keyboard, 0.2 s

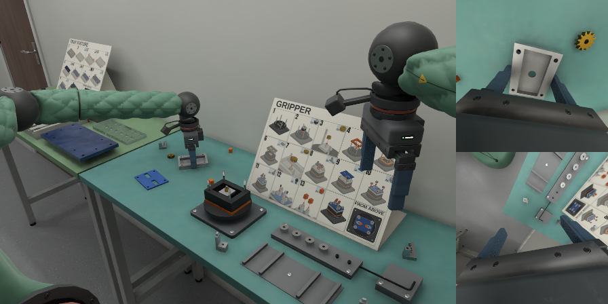R 236 334 515, -1 100 0, -3 0 100, 110. L -159 622 1153, 0 100 0, -16 0 99, 78. Camera 1487, -2 46 89, 100 5 0

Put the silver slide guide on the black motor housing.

L> a1 r5 x10
